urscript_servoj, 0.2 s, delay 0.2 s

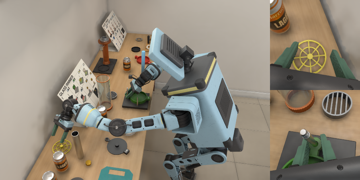R joints 98 31 -77 117 -138 67 47, 533 -11 52, 52 44 -73, 63 -77 -1, 25. L joints 103 31 -41 45 13 -94 -107, 696 546 100, 14 60 -79, 98 -22 1, 70. Torso joints 330. Base. Camera -76 1117 1146, 34 -70 -63, -90 -44 0
servoj([1.7114, 0.5448, -1.3453, 2.0419, -2.4135, 1.1768, 0.8124]) # right
rq_move(198) # right
servoj([1.8050, 0.5486, -0.7112, 0.7937, 0.2277, -1.6402, -1.8613]) # left
rq_move(92) # left
set_torso([0.330])
set_base([0.000, 0.000, 0.0000])

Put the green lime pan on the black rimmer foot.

servoj([1.6979, 0.5307, -1.3492, 2.0405, -2.4513, 1.2061, 0.8543]) # right
rq_move(254) # right
servoj([1.8050, 0.5480, -0.7114, 0.7929, 0.2275, -1.6399, -1.8613]) # left
